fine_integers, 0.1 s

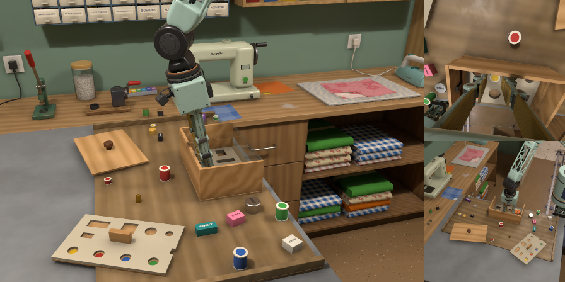R 589 -468 90, -20 0 -98, 0 -100 0, 40. Camera 826 510 622, -23 -87 -44, -97 26 0
58895,-46805,8986,31246,53,-3232,3977

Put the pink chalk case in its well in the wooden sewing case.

58677,-44588,13500,31256,557,-3161,3976
